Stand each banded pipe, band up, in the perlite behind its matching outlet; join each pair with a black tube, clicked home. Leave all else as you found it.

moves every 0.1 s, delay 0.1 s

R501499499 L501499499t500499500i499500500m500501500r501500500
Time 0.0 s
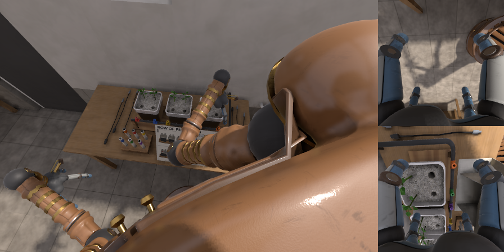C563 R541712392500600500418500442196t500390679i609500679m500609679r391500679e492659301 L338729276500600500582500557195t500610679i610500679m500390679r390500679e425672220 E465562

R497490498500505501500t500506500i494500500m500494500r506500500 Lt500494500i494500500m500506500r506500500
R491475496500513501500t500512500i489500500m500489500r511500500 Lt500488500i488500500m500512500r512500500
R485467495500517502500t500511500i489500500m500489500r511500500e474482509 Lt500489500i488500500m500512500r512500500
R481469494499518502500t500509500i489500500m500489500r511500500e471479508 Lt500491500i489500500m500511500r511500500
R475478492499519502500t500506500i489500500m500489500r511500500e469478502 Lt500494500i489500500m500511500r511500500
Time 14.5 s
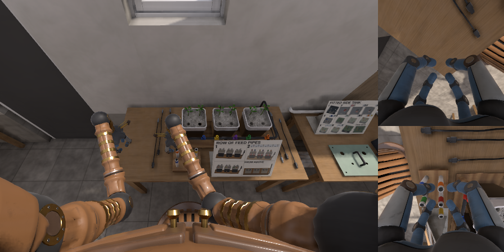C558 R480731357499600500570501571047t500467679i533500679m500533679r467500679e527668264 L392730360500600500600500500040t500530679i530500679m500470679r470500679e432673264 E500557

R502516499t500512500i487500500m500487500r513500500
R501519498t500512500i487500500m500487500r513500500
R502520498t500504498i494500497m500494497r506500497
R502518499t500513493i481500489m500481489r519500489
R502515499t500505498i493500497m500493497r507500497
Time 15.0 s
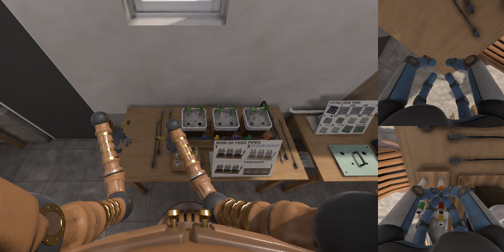C558 R481741357500600500570499572017t500482678i518500679m500518679r482500678e528669264 L392730360500600500600500500040t500530679i530500679m500470679r470500679e432673264 E500557

R502512499t500514494i480500491m500481491r519500491
R503511498t500523486i467500479m500467479r533500479
Rt500528481i460500470m500460470r540500470
hold
R502504498r539500471
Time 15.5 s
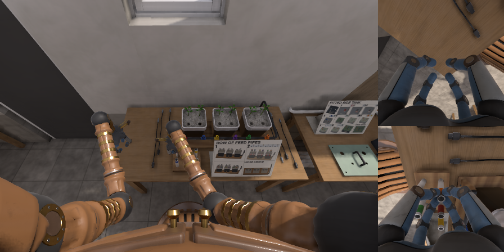C558 R480744358500600501570499572014t500484678i517500678m500517678r483500678e528669264 L392730360500600500600500500040t500530679i530500679m500470679r470500679e432673265 E500557

R502503498
hold
R503500499
R503496499
R502486499
R502474499
R504463500e494497500
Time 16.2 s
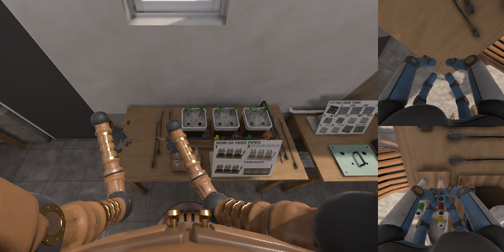C558 R481740357500600501570499572014t500484678i517500678m500517678r483500678e529669263 L392730360500600500600500500040t500530679i530500679m500470679r470500679e432673264 E500557

R506457501500499501500e493497501
R509451503500499504500
R513448506501498506500
R515448508501497509500
R518450509502496511500
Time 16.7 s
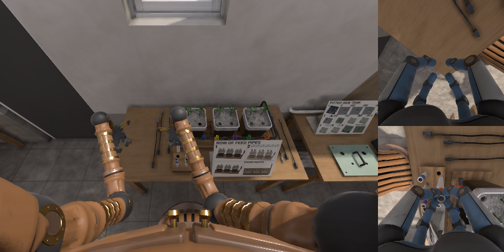C558 R485715360493600503568503573014t500484678i517500678m500517678r483500678e529669264 L392730360500600500600500500040t500530679i530500679m500470679r470500679e432673265 E500557

R526457513503496513500
R535467517503495514500
R544479521504495514500
R549487524505496514500e508499513
R552491526505496513500
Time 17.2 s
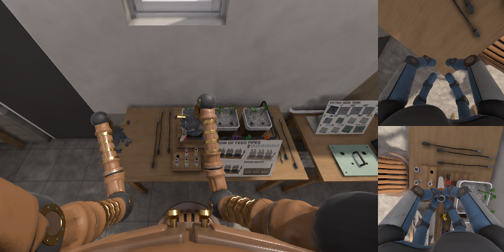C558 R502696369468595507559514580014t500484678i517500678m500517678r483500678e534670267 L392730360500600500600500500040t500530679i530500679m500470679r470500679e432673265 E500557

R551492526506496511500
R551492525506497508500
R551492523506498505500
R552494519506499502500
R553496514505500500500
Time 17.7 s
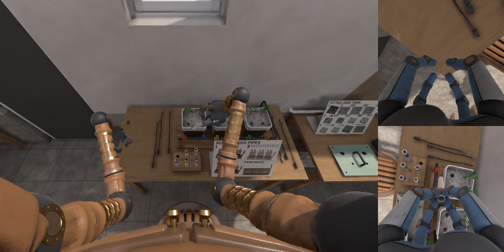C558 R528692383453587514551514585014t500484678i517500678m500517678r483500678e537667278 L392730360500600500600500500040t500530679i530500679m500470679r470500679e432673264 E500557

R554497508504502498500e508496516
R555499504503503495500e509496513
R554499503502503492500e510496513
R553499503501503491500e510496514
R553499502500504489500e510496515
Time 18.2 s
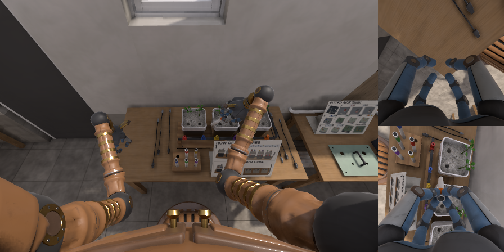C558 R558691388460589520555506584014t500484678i517500678m500517678r483500678e542666286 L392730360500600500600500500040t500530679i530500679m500470679r470500679e431673264 E500557

R553499501498505488500e510495515
R553499501497506488500e510493517
R553499501496506488500e510492519
R553499501495505488500
R552499501494505489500
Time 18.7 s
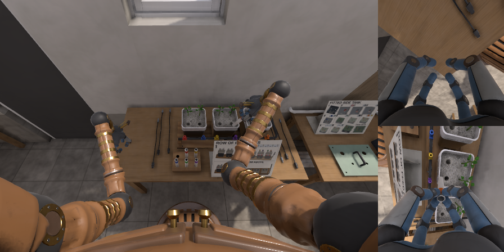C558 R587692389480596518562498578014t500484678i517500678m500517678r483500678e548663294 L392730360500600500600500500040t500530679i530500679m500470679r470500679e431673264 E500557

R552499501494505490500
R553499501494505491500
R553499501494504492500
R552499503494503493500
R548499510494503495500
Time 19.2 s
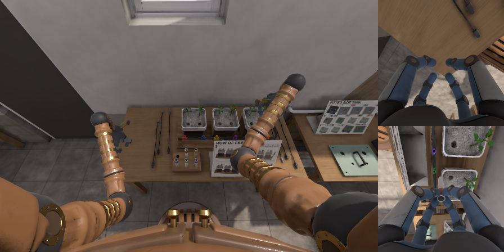C558 R617692390496600507567497574014t500484678i517500678m500517678r483500678e557656306 L392730360500600500600500500040t500530679i530500679m500470679r470500679e431673264 E500557

R541500519495503497500
R530503529
R520506534499501498500
R511510528
R504513518
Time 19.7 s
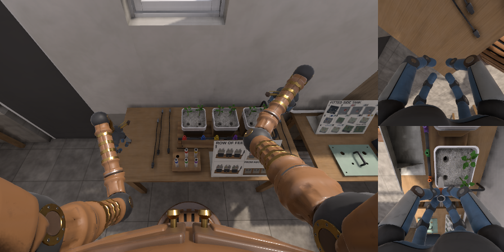C558 R634694403499600500570501572014t500484678i517500678m500517678r483500678e570643322 L391730359500600500600500500040t500530679i530500679m500470679r470500679e431673264 E500557

R500511509
R499505503
R498502500
hold
hold
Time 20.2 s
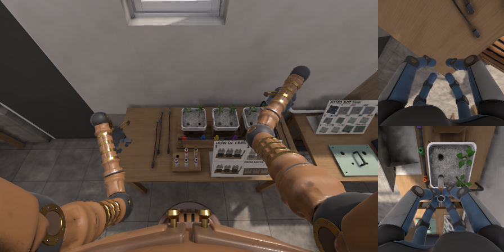C558 R635699407500600500570500572014t500484678i517500678m500517678r483500678e572640324 L392730359500600500600500500040t500530679i530500679m500470679r470500679e431673264 E500557

hold
hold
hold
R499498499
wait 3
R499503498e498497503
R498509498
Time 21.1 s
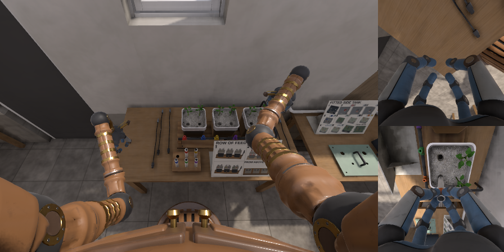C558 R635699407500600501570500572014t500484678i517500678m500517678r483500678e572640324 L392730359500600500600500500040t500530679i530500679m500470679r470500679e431673264 E500557

R498516499
R499523499
R500532498
R500538498
R500537498
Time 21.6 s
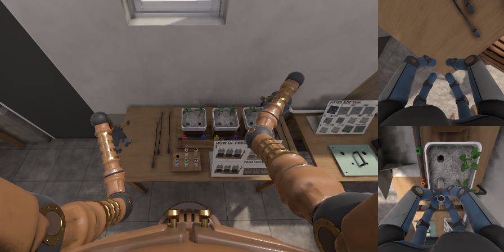C558 R635710407500600500570500572014t500484678i517500678m500517678r483500678e572642323 L392730359500600500600500500040t500530679i530500679m500470679r470500679e431673264 E500557

R499532499
R499522499
R499511498
R499506498
hold
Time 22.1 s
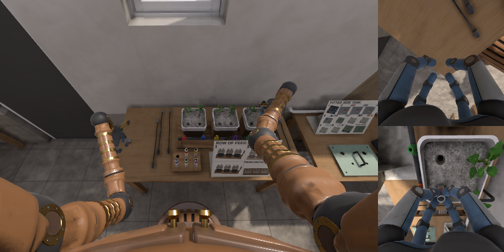C558 R635724407500600501570500572014t500484678i517500678m500517678r484500678e575642322 L392730360500600500600500500040t500530679i530500679m500470679r470500679e431673264 E500557

hold
hold
R500505498t500514492i478500487m500478487r521500487
R500503497t500499500i499500500m500499500r501500500
R499500497i501500500m500501500r499500500
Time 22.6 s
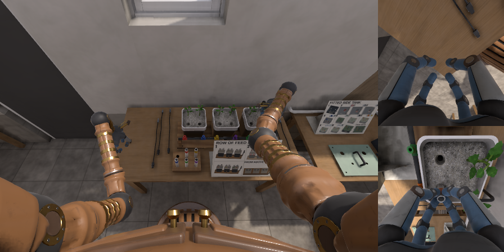C558 R635724408500600501570499572014t500484678i517500678m500517678r483500678e575642322 L392730360500600500600500500040t500530679i530500679m500470679r470500679e431673264 E500557

R499494497t500499500i501500500m500501500r499500500
R497484497t500499499i501500499m500502499r499500499
R492475496t500498499i502500499m500502499r498500499
R479476492500500499500t500491499i509500499m500509499r491500499
R466483487499499498500t500486500i515500500m500515500r484500500
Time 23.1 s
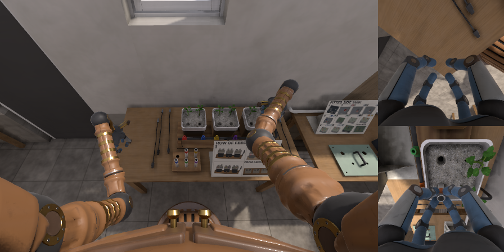C558 R633718406500600501570499572020t500480678i520500679m500520678r480500678e572644320 L391730359500600500600500500040t500530679i530500679m500470679r470500679e431673263 E500557

R454490482498499498500t500487501m501512498r483500500
R448494479499499497500i509500501m500505497r490500501e466521475
R447497479500498496500m500502500r497500501
R447498479500497496500m500498500
R448498479501497496500m500497501r502500500
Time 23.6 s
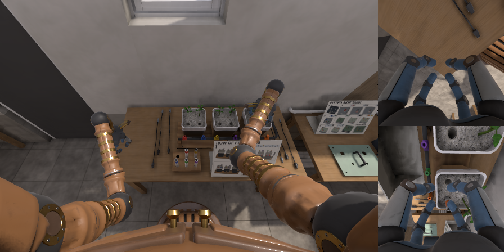C558 R610713398506600502568495573053t500466679i534500679m500538678r463500679e556656306 L392730359500600500600500500040t500530679i530500679m500470679r470500679e432673264 E500557

R449497479502498497500
R449497479504498499500
R449497479505497500500
R448498479505497501500
R448498479506498502500
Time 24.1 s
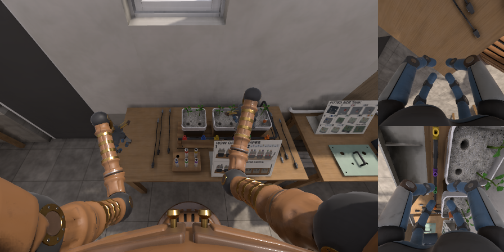C558 R582711387512599509564486576050t500465679i535500679m500535679r465500679e548667283 L392730360500600500600500500040t500530679i530500679m500470679r470500679e432673264 E500557

R449497479506499504500
R449497480505499505500
R449498481504499506500
R449499481503500506500
R449500481501501506500
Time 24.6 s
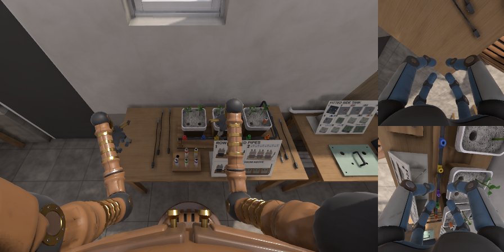C558 R554709378506598520563481575050t500465679i535500679m500535679r465500679e552673265 L392730360500600500600500500040t500530679i530500679m500470679r470500679e432673265 E500557

R449502481498501505500
R449505482496501504500
R449508483495502504500
R450513483493503503500
R452517483492503501500
